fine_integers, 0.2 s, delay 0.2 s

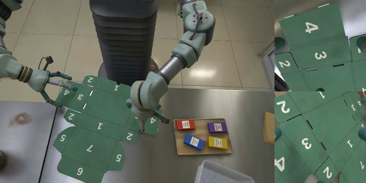R 520 -220 82, 3 75 -66, 96 17 23, 127, tips 0 -72 147, 61 36 147, -61 35 147. L 609 102 70, -9 1 -100, 99 -4 -9, 118, tips 0 68 147, 58 -33 147, -58 -33 147. Base. Camera 867 74 789, -45 0 -89, -4 100 2
52041,-21963,8234,-15034,-19947,-9273,12667,0,-7196,14656,6140,3588,14656,-6141,3549,14656,60942,10216,6973,-22197,-21227,963,11822,0,6837,14706,5751,-3315,14688,-5757,-3345,14670,0,0,0

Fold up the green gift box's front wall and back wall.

51986,-21952,8277,-15031,-19951,-9276,12852,0,-7237,14636,6259,3671,14610,-6260,3633,14611,61004,10238,5280,-22160,-21289,929,12094,0,6818,14687,5920,-3395,14651,-5925,-3468,14631,-3,-15,-5
